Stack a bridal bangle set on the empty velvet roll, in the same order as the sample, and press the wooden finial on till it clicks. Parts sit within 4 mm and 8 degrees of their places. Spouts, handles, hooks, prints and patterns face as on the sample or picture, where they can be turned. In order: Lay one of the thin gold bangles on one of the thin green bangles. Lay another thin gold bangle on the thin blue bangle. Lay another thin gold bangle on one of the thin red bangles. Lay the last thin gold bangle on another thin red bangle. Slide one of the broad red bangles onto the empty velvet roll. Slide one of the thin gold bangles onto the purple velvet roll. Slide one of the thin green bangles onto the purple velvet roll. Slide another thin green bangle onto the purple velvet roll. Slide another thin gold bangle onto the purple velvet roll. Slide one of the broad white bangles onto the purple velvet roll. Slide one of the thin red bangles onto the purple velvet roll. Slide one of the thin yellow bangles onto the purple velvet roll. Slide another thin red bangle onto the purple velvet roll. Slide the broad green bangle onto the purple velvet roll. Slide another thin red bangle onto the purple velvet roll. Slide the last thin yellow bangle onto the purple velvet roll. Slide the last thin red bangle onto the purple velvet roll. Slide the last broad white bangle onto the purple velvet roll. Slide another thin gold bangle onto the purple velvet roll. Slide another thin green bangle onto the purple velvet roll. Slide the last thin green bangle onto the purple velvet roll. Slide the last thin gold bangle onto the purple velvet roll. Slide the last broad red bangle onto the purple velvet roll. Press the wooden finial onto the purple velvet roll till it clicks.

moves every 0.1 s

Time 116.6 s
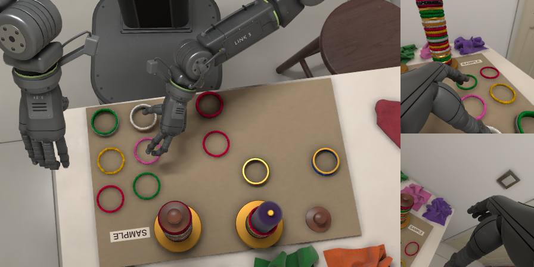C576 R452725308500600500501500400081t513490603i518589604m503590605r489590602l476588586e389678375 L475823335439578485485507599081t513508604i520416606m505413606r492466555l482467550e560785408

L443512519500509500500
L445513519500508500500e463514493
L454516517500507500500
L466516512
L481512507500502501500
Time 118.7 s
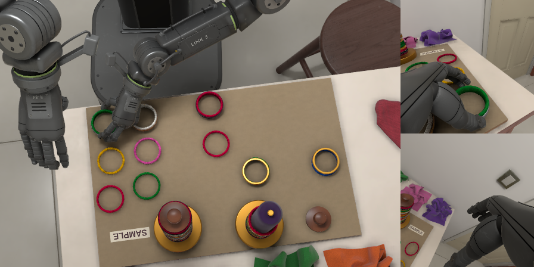C576 R452725308500600500501500400081t513490603i518589604m503590605r489590602l476588586e389678375 L450835344437577493497506600059t513495605i520424606m505423606r492466555l482467550e542793408

L500499501i500497500m500501500
Lt500493500i500498500m500501500r500500499l500500499
Lt500489500i500499500r500500497l500500498
Lm500503500l501500498
Lt500494500i500502500m500506499l501500498
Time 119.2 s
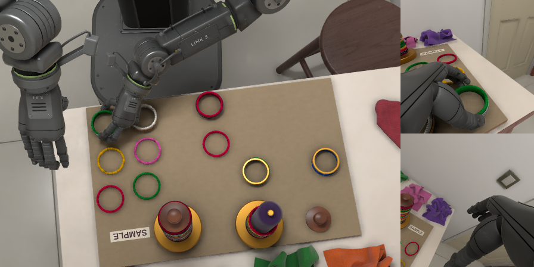C576 R452725308500600500501500400081t513490603i518589604m503590605r489590602l476588586e389678375 L450835344437577493497506600058t513492605i520423606m505421606r492466553l482467548e542793408

L500497501m500507499r500500498l501500498
L501494501t500494500r500500498l500500498
L506486498500500499500r500500498l500500498
L512479494500499499500
L524473486500497500500m500505500r500499498l500499499e521488487
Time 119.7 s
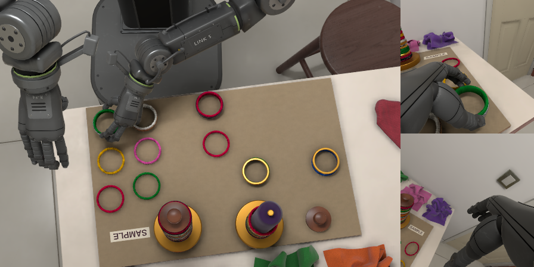C576 R452725308500600500501500400081t513490603i518589604m503590605r489590602l476588586e389678375 L453830342438578493496506600057t513493605i520424606m505422605r492467550l482467545e544792407

L535470478500495500500
L543469473500493500500
L545469471500492500500
L545469471500492500500m500506500r499499499l500499499
L545469471500491500500e526480490
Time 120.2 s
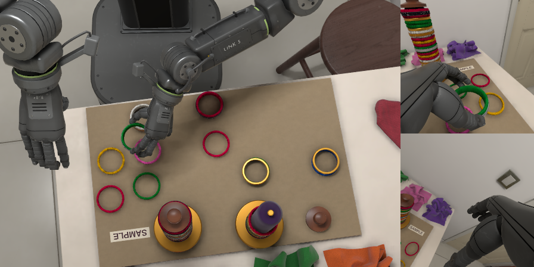C576 R452725308500600500501500400081t513490603i518589604m503590605r489590602l476588586e389678375 L472816329439578486485506599057t513493605i520424606m505422605r492465549l482466544e557785402

L545468471500490500500e525479490
L544467471500489500500e522480491
L543465472499489500500e520481491
L543465472499489500500e518481491
L542464473500489500500e516480491
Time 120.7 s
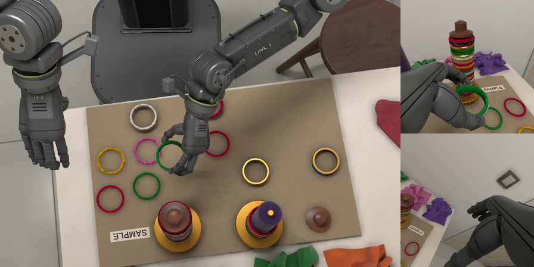C576 R452725308500600500501500400081t513490603i518589604m503590605r489590602l476588586e389678375 L492801315442578476469506595057t513493605i520424606m505422605r491465548l482465544e567776398

L542463473500489500500e514480491
L541463473500489500500e513480490
L541464473500489500500e512480489
L542464473500489500500
L542464472499490500500
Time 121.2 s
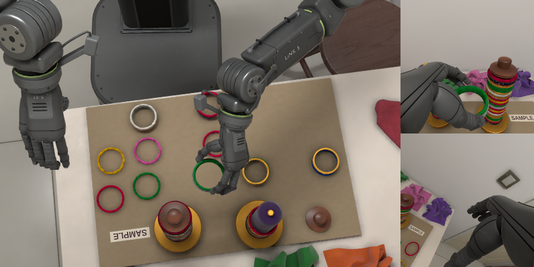C576 R452725308500600500501500400081t513490603i518589604m503590605r489590602l476588586e389678375 L511785302447578467453505588057t513493605i520424606m505422605r491465548l482465544e573767394

L544466472499490499500
L544469471500491499500
L545477472500492499500
L544487473500493500500
L539499476499495500500
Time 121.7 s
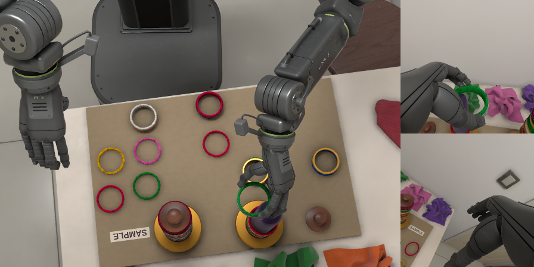C576 R452725308500600500501500400081t513490603i518589604m503590605r489590602l476588586e389678375 L532775288451578460442505582057t513493605i520424606m505422605r491465548l482465544e576759390

L532508481499496500500
L519508489
L508504496
hold
hold
hold
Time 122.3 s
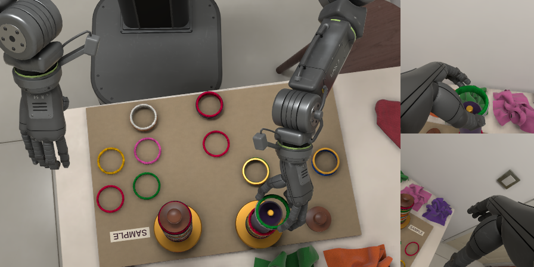C576 R452725308500600500501500400081t513490603i518589604m503590605r489590602l476588586e389678375 L539777284453578459440506580057t513493605i520424606m505422605r491465548l482465544e576759390

hold
hold
L498499501
hold
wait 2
L499502502
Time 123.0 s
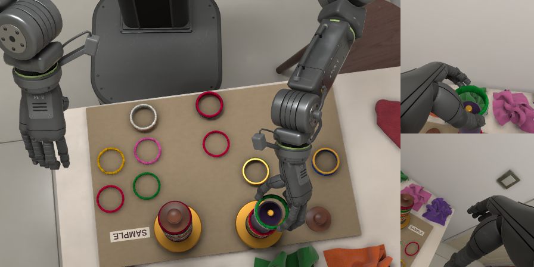C576 R452725308500600500501500400081t513490603i518589604m503590605r489590602l476588586e389678375 L538777284453578459440506580057t513493605i520424606m505422605r491465548l482465544e576759390

L499505502e500499500
L499511502
L499516502
L499521502
L499524501
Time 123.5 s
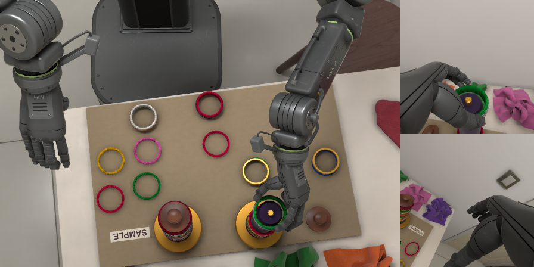C576 R452725308500600500501500400081t513490603i518589604m503590605r489590602l476588586e389677375 L538784284453578459440506580057t513493605i520424606m505422605r491465548l482465544e576760391

L499531501
L500539501
L499545501
L499545501
L499541502
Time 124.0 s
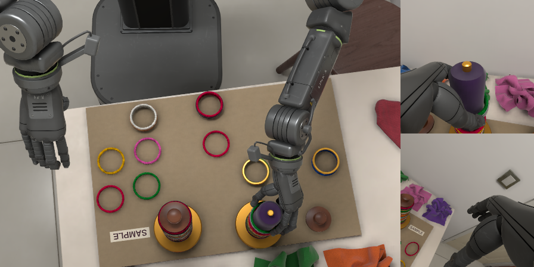C576 R452725308500600500501500400081t513490603i518589604m503590605r489590602l476588586e389677375 L538802284452578459441506580057t513493605i520425606m505422605r491465548l482465544e572767393

L499533502e491509500
L499520502e494505498
L499508501
hold
hold
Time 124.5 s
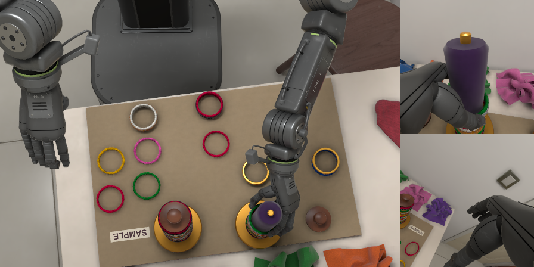C576 R452725308500600500501500400081t513490603i518589604m503590605r489590602l476588586e389677375 L538809285453578458440507580057t513493605i520424606m505422605r491465548l482465544e570770393

hold
L500500501t500495500m500504500
L500499501t500498500m500501500
Lt500501500i500499500m500499500
Lt500501500i500498500m500499500
L500498501t500502500i500497500m500498500
L500496501t500503500i500497500m500497500
L502495503t500508500i500494500m500494500r500500501l500500501
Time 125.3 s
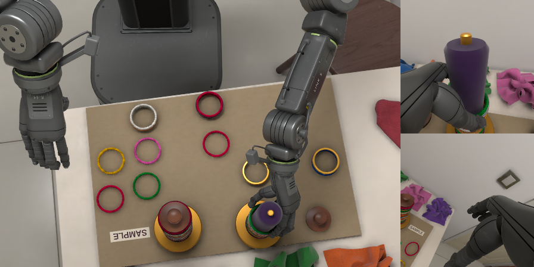C576 R452725308500600500501500400081t513490603i518589604m503590605r489590602l476588586e389678375 L538809284453578459440506580064t513496605i520421606m505419605r491465548l482465544e570769393

L504494506t500512499i500491499m500491500r500501504l500500502
L512495512t499511499m500494500l500500503
L519496519i500497500m500498500r500500503l501502504
L524498524r500500503
L522500528500501500500r500500502l501501502
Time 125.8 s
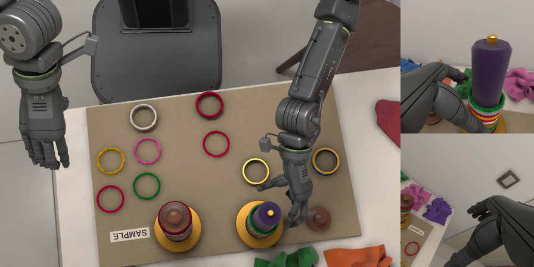C576 R452725308500600500501500400081t513490603i518589604m503590605r489590602l476588586e389677375 L546807291453578458440506580081t512509604i520414605m505412605r491466554l482467549e576767399

L514505534500503500500r500500502l500500502
L503512540500504500500
L488520542500506500500
L476526542500507500500
L466528539500508500500e498511520
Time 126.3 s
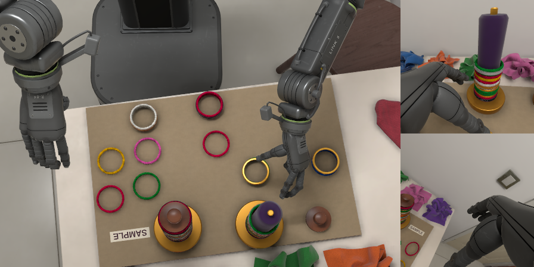C576 R452725308500600500501500400081t513490603i518589604m503590605r489590602l476588586e389678375 L543815309450578462447507584081t512509604i520415606m505412605r491466555l482467550e582767412

L460528536501509500500e494514516
L456526534501510500500e491516514
L454523534500510500500e488518514
L455522535500509500500e487519515
L457522534500507500500e485519516
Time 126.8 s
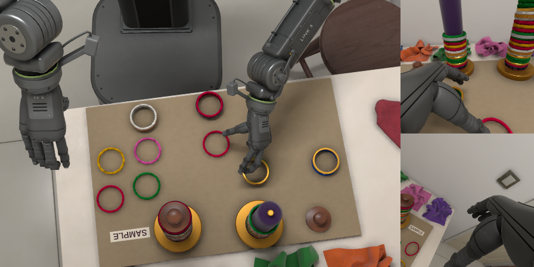C576 R452725308500600500501500400081t513490603i518589604m503590605r489590602l476588586e389678375 L524827325445578470459506591081t512509604i520415606m505412605r491466555l482467550e578775420

L466523527500505500500
L475521518500504501500
L486515510
hold
hold
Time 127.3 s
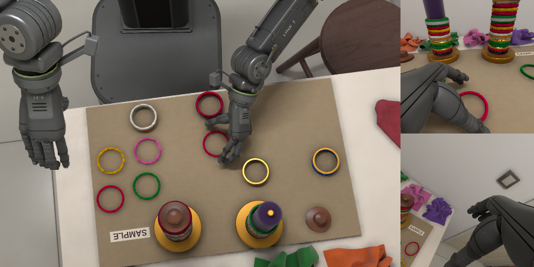C576 R452725308500600500501500400081t513490603i518589604m503590605r489590602l476588586e389678375 L515834331443578472463506593081t512509604i520415606m505412605r491466555l482467550e573781424

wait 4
L500499500
hold
hold
hold
L500506500t500493501i500503500m500505500
L500512500t500487501i500509500m500511500
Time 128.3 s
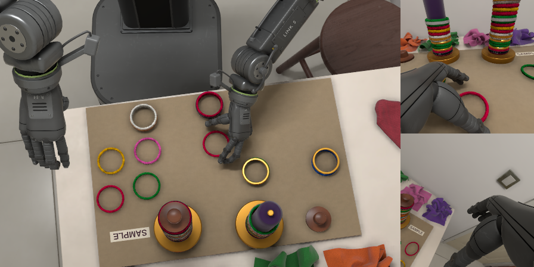C576 R452725308500600500501500400081t513490603i518589604m503590605r489590602l476588586e389678375 L515834331443578472463506593080t512507604i520416606m505413605r491466555l482467550e573781424

Lt500487500i500509499m500511499
L499502501t500490500m500511500
L500499501500500499500t500496500i500506499m500505500
Lt499499500m499500500
Lt500494500i500502500m500502500l500500499
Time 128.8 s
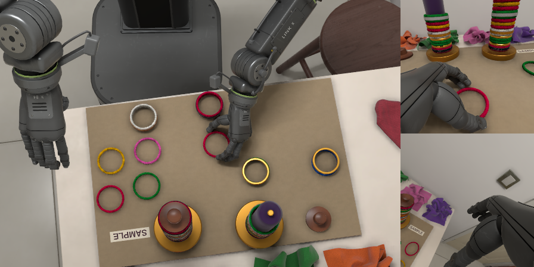C576 R452725308500600500501500400081t513490603i518589604m503590605r489590602l476588586e389678375 L515837330443578473463506593058t513497605i520428605m506424605r491466555l482467550e572782424

Lt500491500m500503500r500500498l500500498
Ll501500498
Li500501500m500505500r500500498l501500498
L499497501t500495500r500500498l501500498
L499494501r500500498
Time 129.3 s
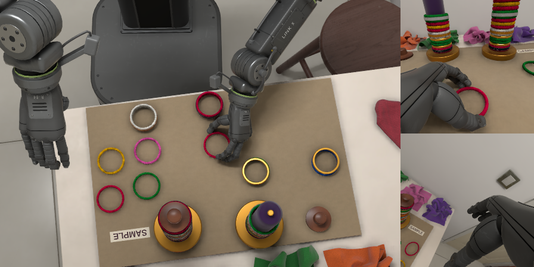C576 R452725308500600500501500400081t513490603i518589604m503590605r489590602l476588586e389678375 L515836331444578473463506593056t513494605i520429605m506423605r491466553l482467547e572782424

L501484498r500500498l500500498
L503474494500499500500
L507462487500498500500
L511455481500496500500t499495500r500499499l500499499
L514450476500495500500e516479479
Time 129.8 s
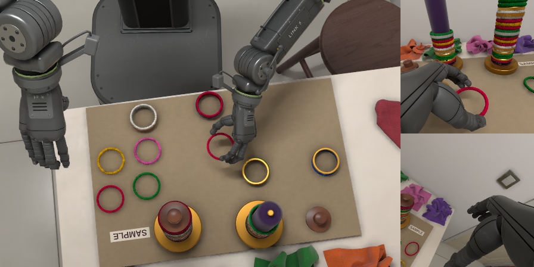C576 R452725308500600500501500400081t513490603i518589604m503590605r489590602l476588586e389678375 L518824326444578471461506592056t513494605i520429605m506423605r492466550l482467545e576777421

L516448474500495500500
L516447474499494500500
L516447476499494500500
L516447476500493500500
L516447476500493500500
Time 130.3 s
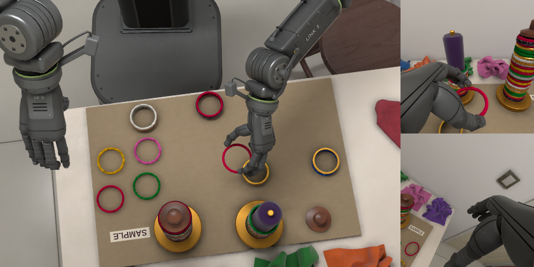C576 R452725308500600500501500400081t513490603i518589604m503590605r489590602l476588586e389678375 L525801314447578466452506588056t513494605i520429605m505423605r492465550l482466545e581768412

L515448475500494500500e503483476
L515450473499494500500e501483474
L515454469499494500500
L516461465500494500500
L515474462500495500500
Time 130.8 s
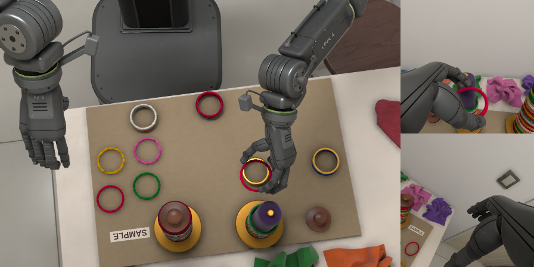C576 R452725308500600500501500400081t513490603i518589604m503590605r489590602l476588586e389678375 L533779300451578461444506583056t513494605i520429605m506423605r492465550l482466545e581761400

L513488461500496500500
L512501464499497500500
L510509469
L507509481
L503505492
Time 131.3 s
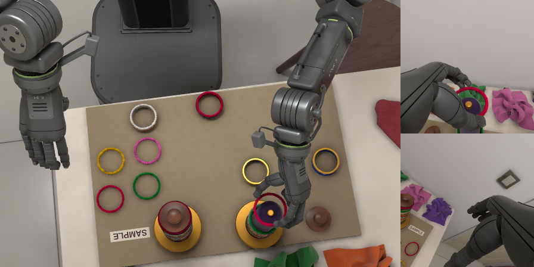C576 R452725308500600500501500400081t513490603i518589604m503590605r489590602l476588586e389678375 L538779285452578459441506581056t513494605i520429605m506423605r492465550l482466545e575761390

hold
L499500501500499499500
hold
hold
L499502501
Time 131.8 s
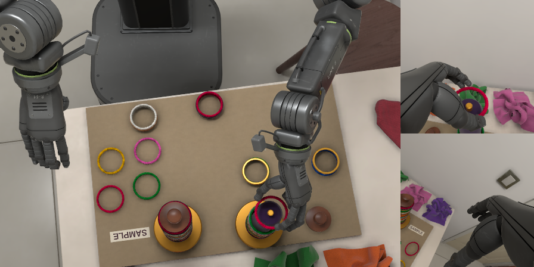C576 R452725308500600500501500400081t513490603i518589604m503590605r489590602l476588586e389678375 L538779284453578459440506580056t513494605i520429605m506423605r492465550l482466545e574761390

L499505502
L499510502
L500514502
L500517501
L500520501
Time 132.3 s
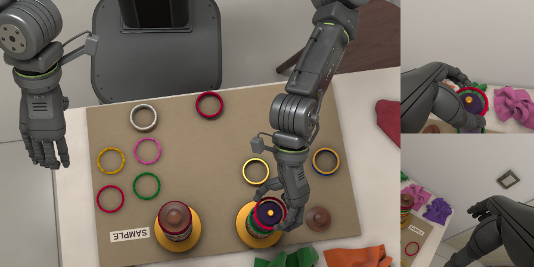C576 R452725308500600500501500400081t513490603i518589604m503590605r489590602l476588586e389678375 L538784284453578459440506580056t513494605i520429605m506423605r492465550l482466545e574763391

L499527501
L499533501
L499537501e492511503
L499538502e492510502
L499534502
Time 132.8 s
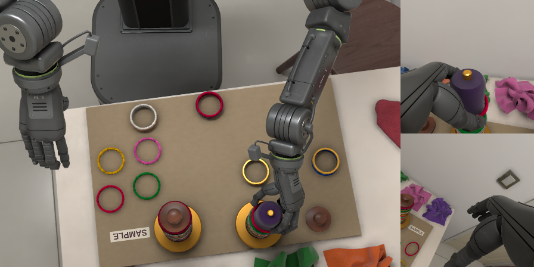C576 R452725308500600500501500400081t513490603i518589604m503590605r489590602l476588586e389677375 L538799284453578459440506580056t513494605i520429605m506423605r492465550l482466545e571768393

L499528502
L500516501
L500507501
hold
hold
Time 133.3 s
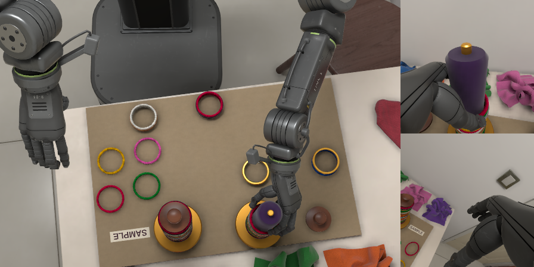C576 R452725308500600500501500400081t513490603i518589604m503590605r489590602l476588586e389677375 L538806284453578458440507580056t513494605i520429605m506423605r492465550l482466545e569770393

hold
L499500501t500496500m499504500
L499499501t500499500m500501500
Lt500501500i500499500m500499500
L499498501t500501500i500498500m500499500
L500497501t500502500i500497500m500498500
L500496502t499503500i500497500m500497500
L502495503t499506500i500493500m500495500r500500501l500500501
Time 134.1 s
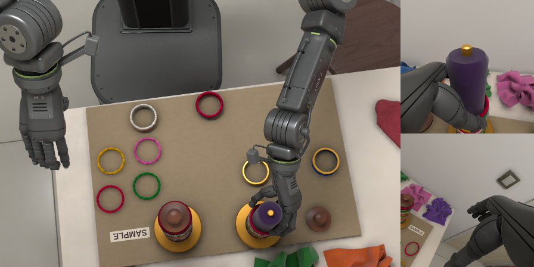C576 R452725308500600500501500400081t513490603i518589604m503590605r489590602l476588586e389678375 L538806284453578459440506580062t514497605i520426605m506419605r492465550l482466545e569770393

L504495506t499511500i500487500m500490500r500501502
L513496512t499510499i500491500r500501504l500500501
L520497520i500493499m499496500r500501504l500500501
L522496525m499501500l500500501
L519496528500501501500r500500502l500500501
